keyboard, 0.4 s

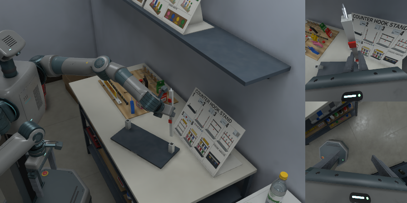R -431 985 788, 0 100 0, -12 0 -99, 128. L 91 974 1197, 41 72 56, 85 -6 -53, 15. Base. Camera 1999, 0 60 80, 100 0 0

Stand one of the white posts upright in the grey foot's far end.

L> d6 f18 s11 i1 e2 j1 x15
